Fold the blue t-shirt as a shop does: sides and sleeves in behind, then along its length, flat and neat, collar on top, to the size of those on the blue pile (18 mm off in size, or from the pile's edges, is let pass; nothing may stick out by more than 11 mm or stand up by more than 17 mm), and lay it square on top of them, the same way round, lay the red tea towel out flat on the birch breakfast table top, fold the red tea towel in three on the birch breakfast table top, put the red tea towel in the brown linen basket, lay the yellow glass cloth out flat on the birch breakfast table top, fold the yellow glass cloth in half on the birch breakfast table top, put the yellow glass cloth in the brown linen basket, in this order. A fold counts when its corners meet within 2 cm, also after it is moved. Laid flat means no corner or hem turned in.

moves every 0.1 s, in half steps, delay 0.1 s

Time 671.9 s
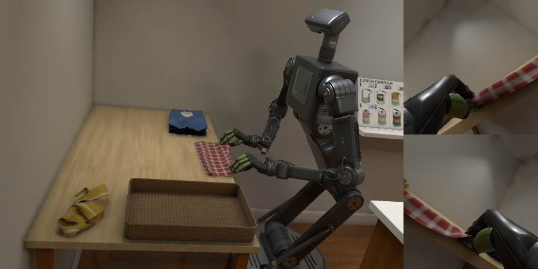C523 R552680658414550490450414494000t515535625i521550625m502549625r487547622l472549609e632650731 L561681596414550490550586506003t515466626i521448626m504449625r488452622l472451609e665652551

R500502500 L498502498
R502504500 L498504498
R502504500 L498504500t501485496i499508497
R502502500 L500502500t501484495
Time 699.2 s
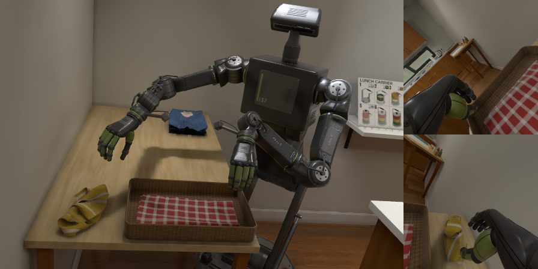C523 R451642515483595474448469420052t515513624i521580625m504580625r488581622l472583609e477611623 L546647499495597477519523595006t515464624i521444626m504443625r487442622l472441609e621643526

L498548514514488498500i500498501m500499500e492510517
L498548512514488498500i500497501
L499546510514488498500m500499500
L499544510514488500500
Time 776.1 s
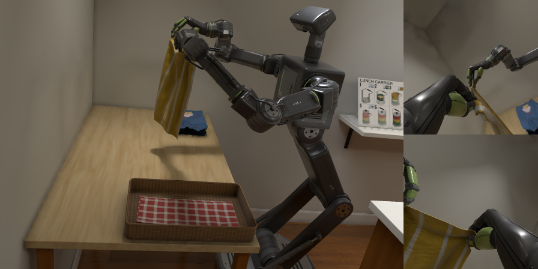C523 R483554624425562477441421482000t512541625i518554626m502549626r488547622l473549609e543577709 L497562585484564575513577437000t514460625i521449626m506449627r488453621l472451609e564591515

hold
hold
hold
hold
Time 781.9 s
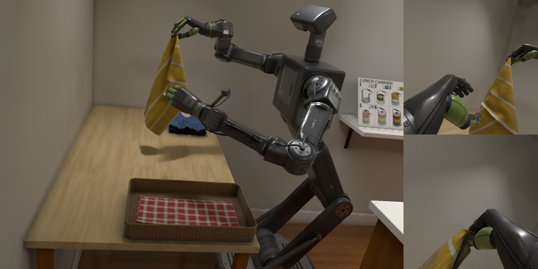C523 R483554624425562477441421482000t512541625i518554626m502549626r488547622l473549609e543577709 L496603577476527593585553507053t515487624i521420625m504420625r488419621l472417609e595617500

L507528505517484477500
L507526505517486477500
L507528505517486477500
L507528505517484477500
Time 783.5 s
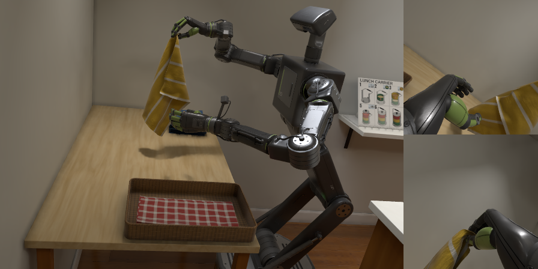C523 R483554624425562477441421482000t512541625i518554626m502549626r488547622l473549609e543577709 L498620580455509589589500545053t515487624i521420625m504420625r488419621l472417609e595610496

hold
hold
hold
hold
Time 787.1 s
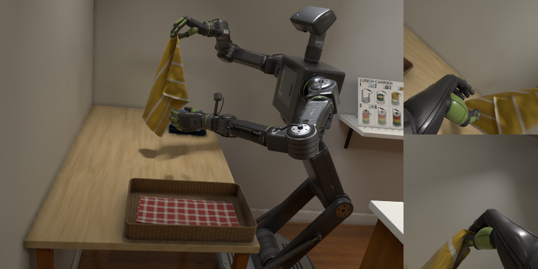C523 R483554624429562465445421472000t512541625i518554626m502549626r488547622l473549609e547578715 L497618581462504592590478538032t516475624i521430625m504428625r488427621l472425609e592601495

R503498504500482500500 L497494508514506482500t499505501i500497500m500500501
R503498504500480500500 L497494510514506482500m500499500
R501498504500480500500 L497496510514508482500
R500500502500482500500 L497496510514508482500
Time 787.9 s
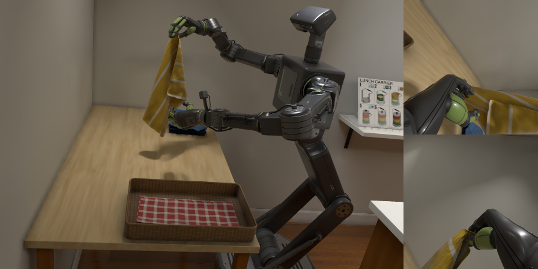C523 R483554624442562447455421458000t512541625i518554626m502550626r488547622l473549609e551578722 L495617585471494595582448522035t515478624i521429625m504428625r488427621l472425609e585588496

R500498502500482500500 L498494514514506484500
R502498502500482500500 L496494517514508482500
R500498502500482500500 L496494515514508482500
R500496502500482500500 L496494517514506482500
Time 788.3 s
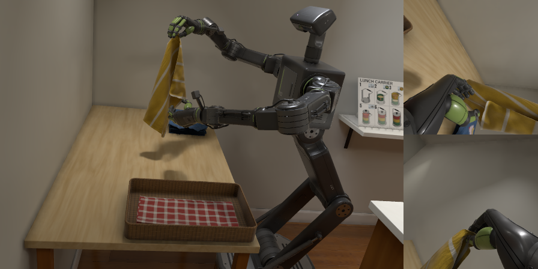C523 R483555624449562440461421452000t512541625i518554626m502550626r488547622l473549609e553577723 L494616588474488596575436512035t515478624i521429625m504428625r488427621l472425609e582585498

R502496502500482500500e497502496 L497496519514506482500
R502498502498482500500 L497494519514506482500
R502498502498480500500 L497496519514506482500e486514512
R502498500500480500500 L497494521514506484500
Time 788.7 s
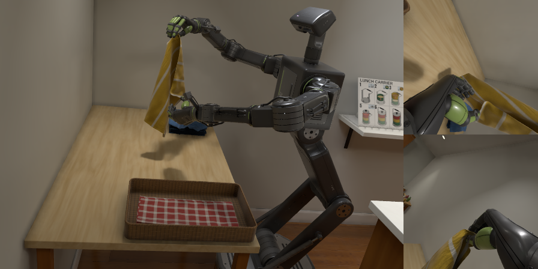C523 R483554625457562434466421449000t512541625i518554626m501550626r488547622l473549609e552578723 L493615592476483596567426503035t515478624i521429625m504428625r488427621l472425609e578585500

R502498500500482500500 L495496521512506484500
R502498500500486500500 L497496519510506486500
R502498500500488500500 L498496514508504489500e488514512
R502498500500492500500 L501496510507502491500e493514507
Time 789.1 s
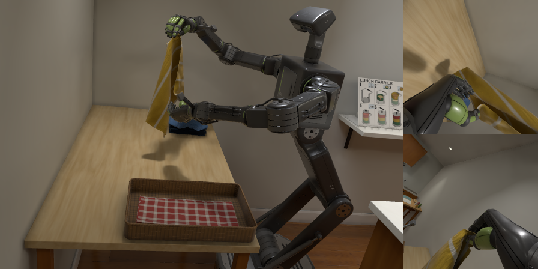C523 R483554625466561429474421445000t512541625i518554626m501550626r488547622l473549609e550582720 L492614596479476595557418492035t515478624i521429625m504428625r488427621l472425609e575587503

R504498499500494500500 L501496506505502495500e497514505
L503496504502502498500
L502498502
hold
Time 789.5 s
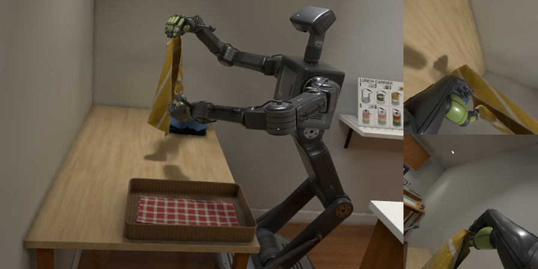C523 R483554625469562428476421444000t512541625i518554626m501550626r488547622l473549609e549583718 L492614597479474594554416489035t515478624i521429625m504428625r488427621l472425609e575589503

hold
hold
hold
hold
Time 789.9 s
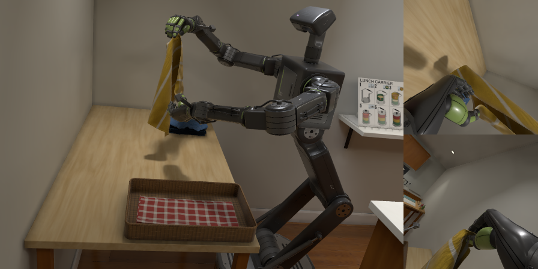C523 R483554625469562428475421444000t512541625i518554626m501550626r488547622l473549609e549583718 L492614598479475594554416490035t515478624i521429625m504428625r488427621l472425609e575589503

hold
hold
hold
hold
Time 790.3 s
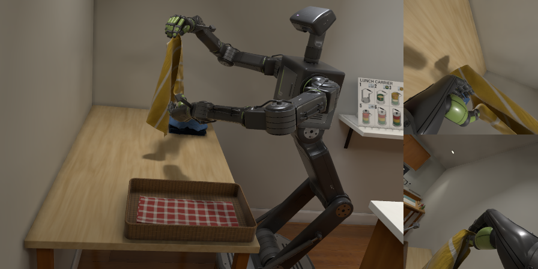C523 R483554625469562428475421444000t512541625i518554626m501550626r488547622l473549609e548583718 L492614598479475594554416490035t515478624i521429625m504428625r488427621l472425609e575589503

hold
hold
hold
hold
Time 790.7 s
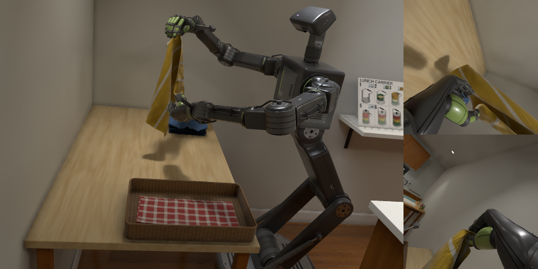C523 R483554625469562428475421444000t512541625i518554626m501550626r488547622l473549609e549583718 L492614598479475594554416490035t515478624i521429625m504428625r488427621l472425609e575589503

hold
hold
hold
hold
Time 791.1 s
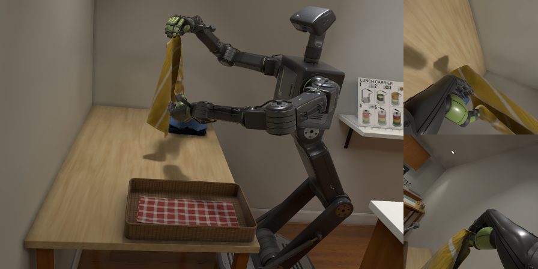C523 R483554625469562428475421444000t512541625i518554626m501550626r488547622l473549609e549583718 L492614598479475594554416490035t515478624i521429625m504428625r488427621l472425609e575589503

hold
hold
hold
hold
hold
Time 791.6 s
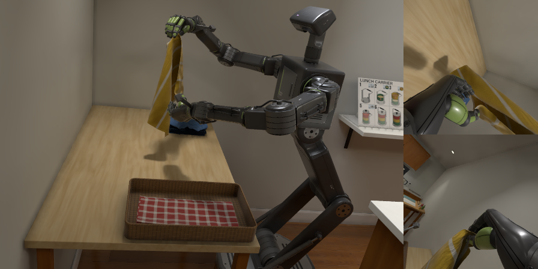C523 R483554625469562428475421444000t512541625i518554626m501550626r488547622l473549609e549583718 L492614598479475594554416490035t515478624i521429625m504428625r488427621l472425609e575589503

hold
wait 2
L501496508
L500494516
L500492526e484502514
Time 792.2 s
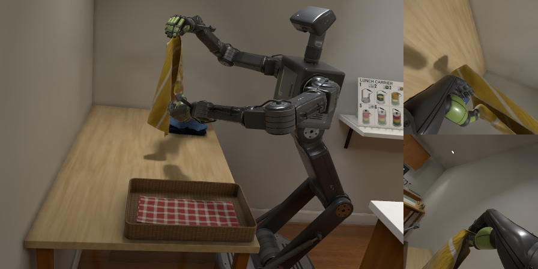C523 R483554625469562428475421444000t512541625i518554626m501550626r488547622l473549609e548583718 L492614599479475594554416490035t515478624i521429625m504428625r488427621l472425609e574589504

L501490534e482504517
L502490538e482500517
L499490535
L501492532
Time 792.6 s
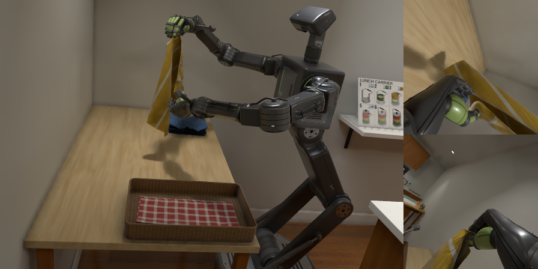C523 R483554625469562428475421444000t512541625i518554626m501550626r488547622l473549609e549583718 L491613605479475594554416490035t515478624i521429625m504428625r488427621l472425609e571589507

L500492526
L501494520
L500496512
L503496506
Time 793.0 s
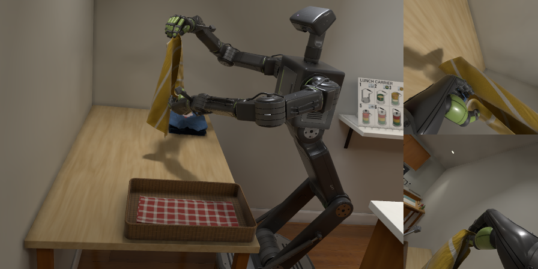C523 R483554625469562428475421444000t512541625i518554626m501550626r488547622l473549609e549583718 L491611611479475594554416489035t515478624i521429625m504428625r488427621l472425609e568586510

hold
hold
hold
L502498500
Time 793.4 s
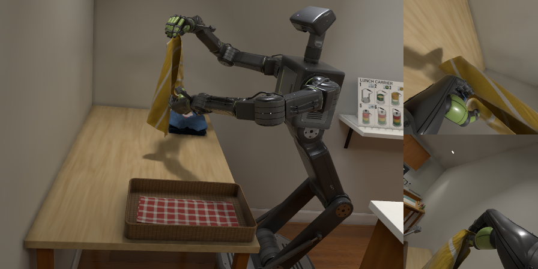C523 R483554625469562428475421444000t512541625i518554626m501550626r488547622l473549609e549583718 L491611611479475594554416490035t515478624i521429625m504428625r488427621l472425609e567586511

hold
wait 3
Lt500498500r500501500
Lt500495500i500504500m500504500r500505500l500504500
Lt500495500
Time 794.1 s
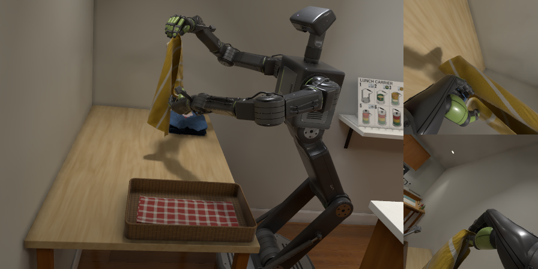C523 R483554625469562428475421444000t512541625i518554626m501550626r488547622l473549609e549583718 L491611611479475594554416490035t515478624i521429625m504428625r488428621l472425609e567586511

Lt500495500m500504500r500505500l500505500
Lt500496500i500504500m500504500r500505500l500505500
Lt500496500i500504500m500504500r500505500l500505500
Lt500496500i500504500m500504500r500505500l500505500
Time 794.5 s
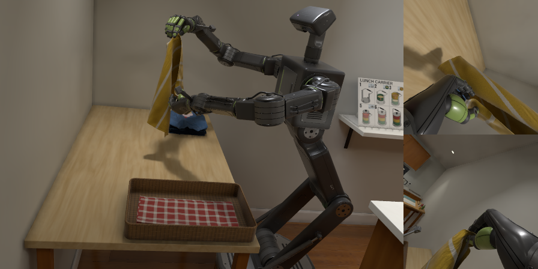C523 R483554625469562428475421444000t512541625i518554626m501550626r488547622l473549609e549583718 L491611611479475594554416490024t515472624i521434625m504433625r488434622l472431609e567586511

Lt500496500i500504500m500504500r500505500l500506500
Lt500496500i500504500m500504500r500505500l500506500
Lt500496500i500504500m500504500r500505500l500506500
Lt500496500i500504500m500504500r500505500l500506500
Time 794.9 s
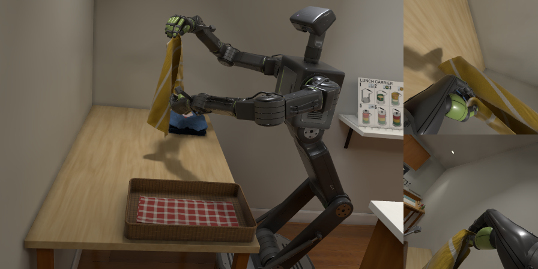C523 R483554625469562428475421444000t512541625i518554626m501550626r488547622l473549609e549583718 L491611611479475594554416490014t515467624i521439625m504438625r488441622l472438610e567586511

Lt500496500i500504500m500504500r500505500l500506500
Lt500495500i500504500m500504500r500505500l501506500
Lt500495500i500504500m500504500r500505500l501506500
Lt500495500i500505500m500504500r500505500l500506500
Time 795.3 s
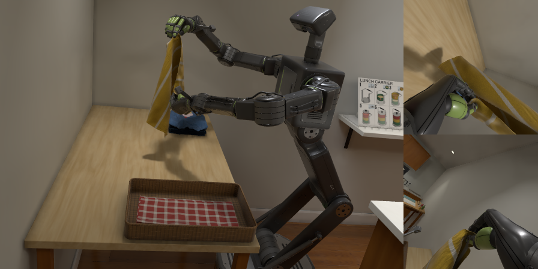C523 R483554625469562428475421444000t512541625i518554626m501550626r488547622l473549609e549583718 L491611611479475594554416490004t515462625i521443625m504443625r488447622l472445610e567586511

Lt500495500i500505500m500505500r500505500
Lt500494500i500505500m500505500r500504500
Li500506499m500505500
Lt500493499i500508498m500505500
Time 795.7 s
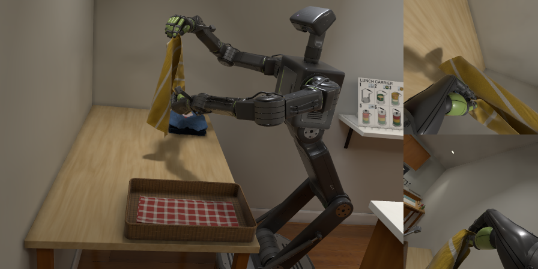C523 R483554625469562428475421444000t512541625i518554626m501550626r488547622l473549609e549583718 L491611611479475594554416490000t515460626i521446627m504448625r488452622l472450610e567586511

Lt500496499i500505499m500503500
Lt501481494i498512496m500505498
Lt503469488i497518493m501508496
Lt504460482i497522490m501511494
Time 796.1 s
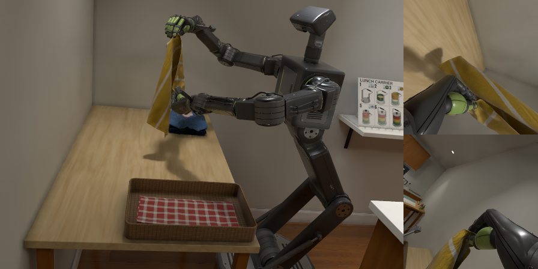C523 R483554625469562428475421444000t512541625i518554626m501550626r488547622l473549609e549583718 L491611611479475594554416490000t515461626i522447626m504450626r488453622l472450610e567586511

Lt504462482
hold
L502498502
hold
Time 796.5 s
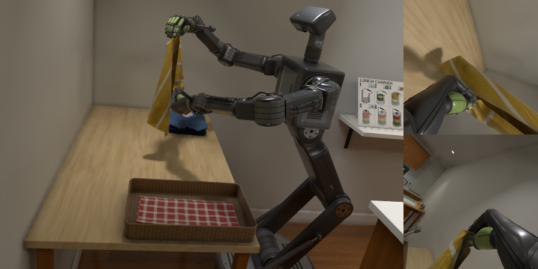C523 R483554625469562428475421444000t512541625i518554626m501550626r488547622l473549609e549583718 L491611611479475594554416490000t513456625i522449626m503450626r488453622l472451610e567586511

hold
L502496500
hold
hold
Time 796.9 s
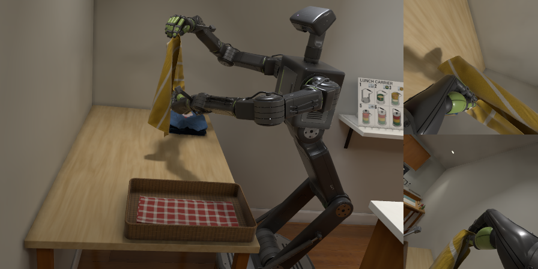C523 R483554625469562428475421444000t512541625i518554626m501550626r488547622l473549609e549583718 L491611612479475594554416490000t513456625i522449626m503450626r488453622l472451610e567586511

L502498502
hold
hold
hold
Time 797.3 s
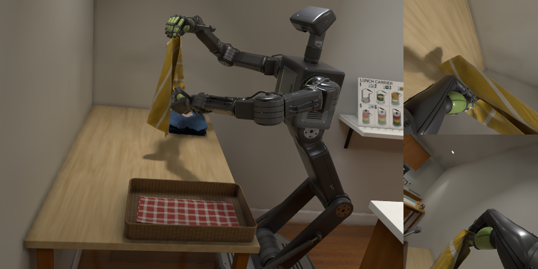C523 R483554625469562428475421444000t512541625i518554626m501550626r488547622l473549609e549583718 L491611612479475594554416490000t513456625i522449626m503450626r488453622l472451610e567586511

hold
hold
hold
hold
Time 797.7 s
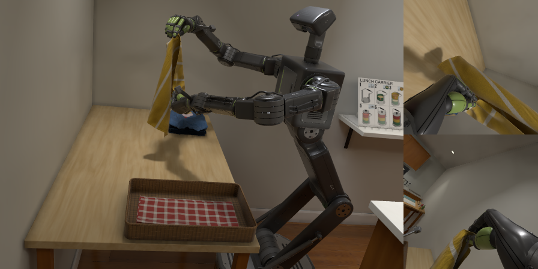C523 R483554625469562428475421444000t512541625i518554626m501550626r488547622l473549609e549583718 L491611612479475594554416490000t513456625i522449626m503450626r488453622l472451610e567586511

L504496497
hold
hold
hold
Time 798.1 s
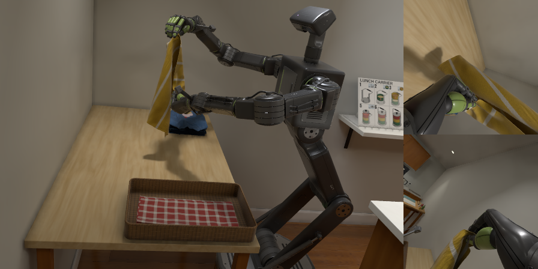C523 R483554625469562428475421444000t512541625i518554626m501550626r488547622l473549609e549583718 L491611612479475594554416490000t513456625i522449626m503450626r488453622l472451610e567585511

hold
hold
hold
hold
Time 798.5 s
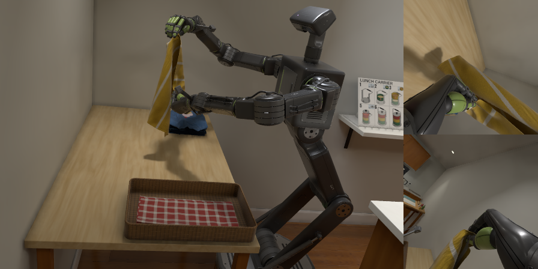C523 R483554625469562428475421444000t512541625i518554626m501550626r488547622l473549609e549583718 L491611612479475594554416490000t513456625i522449626m503450626r488453622l472451610e567585511

hold
L502498500
hold
hold
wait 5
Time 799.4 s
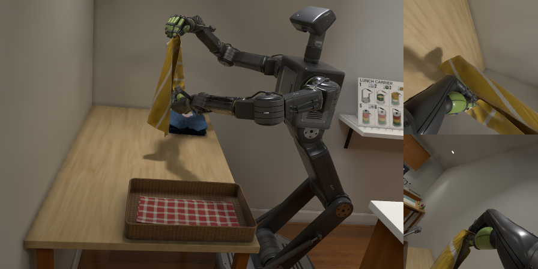C523 R483554625469562428475421444000t512541625i518554626m501550626r488547622l473549609e549583718 L491611612479475594554416490000t513456625i522449626m503450626r488453622l472451610e567585511

hold
L503496495499500504500
R502498502500502500500 L503494492495500509500
R502500502500504502500 L504494485490502516500
R505500503500504502500 L506492483487502522500
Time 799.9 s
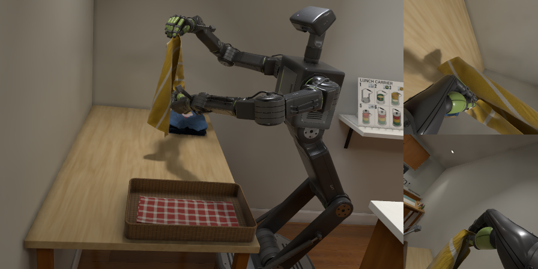C523 R483554625469562428475421444000t512541625i518554626m501550626r488547622l473549609e549583718 L491611611480475595556418491000t513456625i522449626m503450626r488453622l472451610e567585511

R505500503500504500500 L507488481486502526500
R503500504500506500500 L507486479484502531500
R503502506500508500500 L507486477483504533500
R503502506500508500500 L505488477483504533500
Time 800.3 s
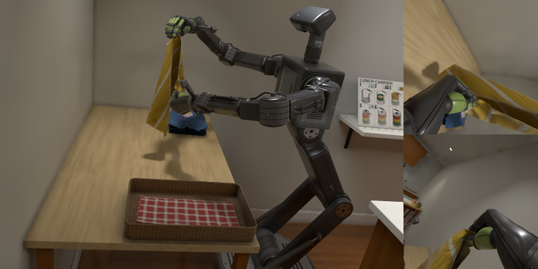C523 R483555626465561429473421445000t512541625i518554626m501550626r488547622l473549609e550583720 L492609607486483598573432499000t513455625i522449626m503449626r488453622l472451610e570585508

R503502504500506500500 L505486477483504533500
R505502503500506500500 L505486477483504533500
R503502506500506502500 L505486479483504533500
R503502506500506502500e508492511 L507486481483504533500
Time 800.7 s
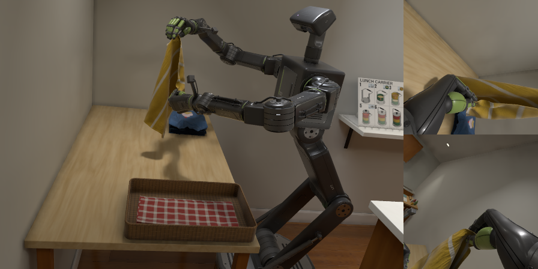C523 R483556627462561431470421446000t512541625i518554626m501550626r488547622l473549609e552582722 L492607602491492599586449503000t512455625i522449626m503449627r488453622l472451610e573587504

R503502506500506500500 L507484481482504531500
R505502505498506500500 L505484481482504531500
R505502503498506500500 L504484483483506533500
R503502506500506500500 L504486483483506533500
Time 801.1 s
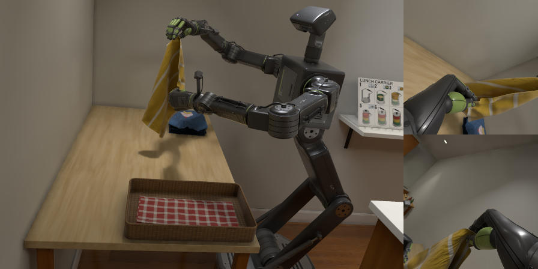C523 R483557628459561432469420448000t512541625i518554626m501550626r488547622l473549609e554581725 L493605598495504600596471506000t512455625i522449626m503448627r488453622l472451610e577590502

R503500506500506502500 L504484483483506533500
R503502504500506502500 L506482485485506533500
R503502504500506500500 L506484487485506533500
R503502506500506500500 L504484487482506531500
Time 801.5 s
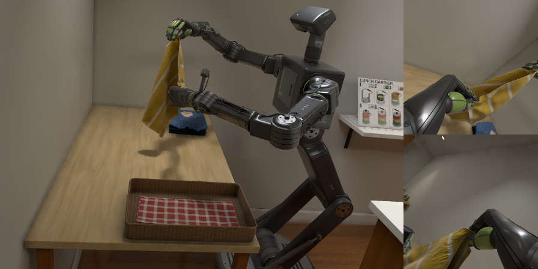C523 R482558629455560434467420450000t512541625i518554626m502550626r488547622l473549609e555580727 L494602594497517599600499503000t512454625i522449626m503448627r488453622l472451610e580598501

R503500506500506500500 L504484489482506531500
R503502504500506500500 L505484491485508533500
R502500502500504500500 L503486492485510533500
R501500504500504500500 L503486492485510533500
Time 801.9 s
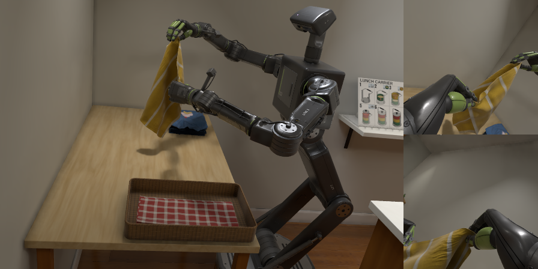C523 R482559630452560436464420451000t512541625i518554626m502550626r488547622l473549609e557578728 L494600592497527596598520498000t512454625i522449626m503448627r488453622l472451610e581604502

R501500504500504500500 L503486492482510531500
R503500504500504500500 L503486492482512531500
R503500504 L505486493484512531500
R501500504500504502500 L505486493485512533500
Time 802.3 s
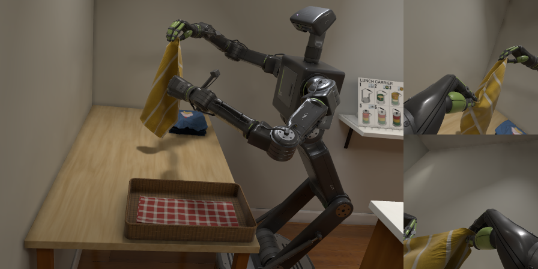C523 R482559631450560438463420452000t512541625i518554626m502550626r488547622l473549609e557578729 L494598589497539592589543485000t511454624i522450626m503447627r488453622l472451610e581609504

R500500502 L503486493485512533500
R500500502500504500500 L501486492484512531500
R500502502500504500500 L503486493484512531500
R500502502500504500500 L503486493482512531500
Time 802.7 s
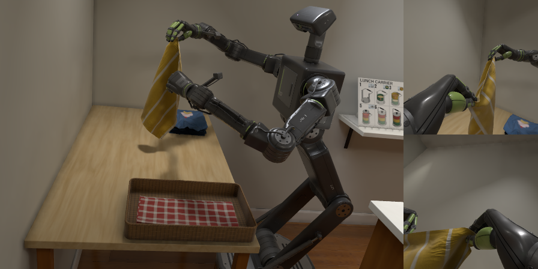C523 R481560632449560439462420453000t512541625i518554626m502550626r488547622l473549609e558578729 L494595588494549587575560472000t511454624i522450626m503447627r488453622l472451610e579612508

R501500504500504500500 L503484493482514531500
R499500504500504500500 L503482492484514531500
R498500502500504500500 L503484493484514531500
R498502502500504500500 L503484493482512531500
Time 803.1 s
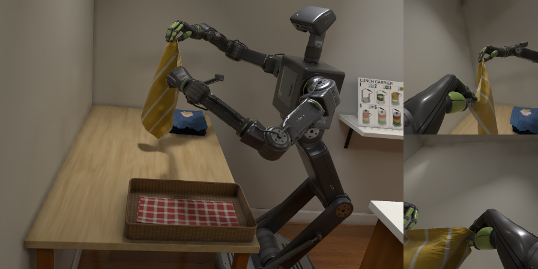C523 R480560633447560440461420455000t512541625i518554626m502550626r488547622l473549609e558578729 L494593586490557581556571457000t511453624i522450626m503447627r488453622l472451610e576612510

R498502502498506502500 L503482492482512531500e481482507
R497502505498506502500 L503478490484514529500e481478507
R497504505500508500500 L503476490484514529500
R493504505500510500500 L498470488484512531500
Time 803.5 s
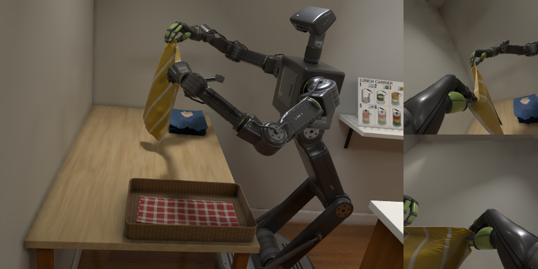C523 R479561634444559442459420457000t512541625i518554626m502550626r488547622l473549609e558579729 L494589584484564575535575444000t511453624i522450626m503447627r488453622l472451610e572609512

R487512506500514500500 L492458485489500524500
R479516507500520502500 L483446482494488517500
R477514505498520502500 L477450483499476510500
R478510501498516502500 L472462488503466504500
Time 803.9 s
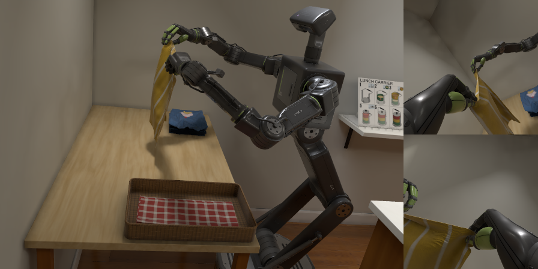C523 R474565636437559449455419462000t512541625i518554626m502549626r488547622l473549609e557583728 L490581581472566570524575439000t511453624i522450626m503447627r488453622l472451610e570604513

R478510499500512502500e486512484 L470470490504462501500
R476510500500512500500 L468470491505462503500e510480482
R474508500500512500500 L465474493505464503500e508474485
R470506500500512502500 L459476494505462503500e503470490
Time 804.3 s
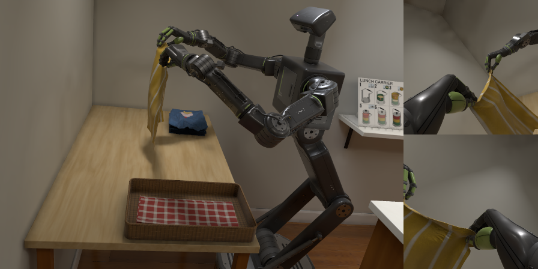C523 R469567636433559455451419467000t512541625i518554626m502549626r488547622l473549609e554586725 L482574578453563561538577450000t511453624i522449626m503447627r488453622l472451610e572601509

R462508500500514502500 L450482493505462503500
R453506499500516500500 L442484492503464504500
R445504496498516500500 L432486492503464504500
R441502495498516502500 L426488491503464506500
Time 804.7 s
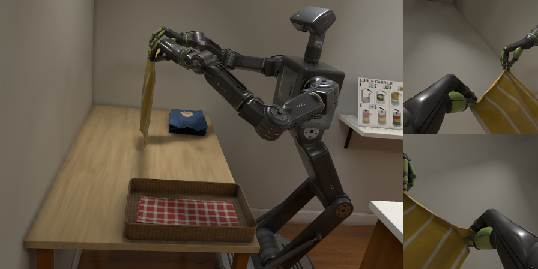C523 R459569636428558462449419472000t512541625i518554626m502549626r488547622l473549609e550589719 L470571576437561548549579463000t512453624i522449626m503447627r488453622l472451610e570594508

R443502494500514502500 L430492492503470506500
R451500497500510502500 L440494493503476504500
R465498499500508502500 L455496495501480504500
R480496499500506502500 L471498496500486502500
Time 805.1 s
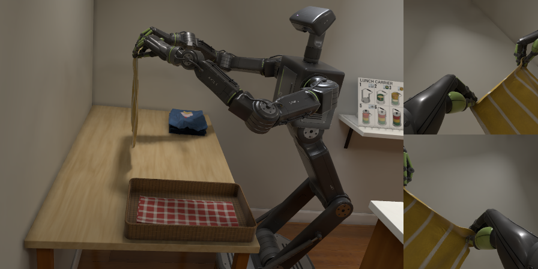C523 R446570635425558468447418477000t512541625i518554626m502549626r488547622l473549609e544590710 L455569575427558536552582475000t512453624i522449626m503447627r488453622l472451610e563593516

R492496499 L487498496
hold
R502496502
hold
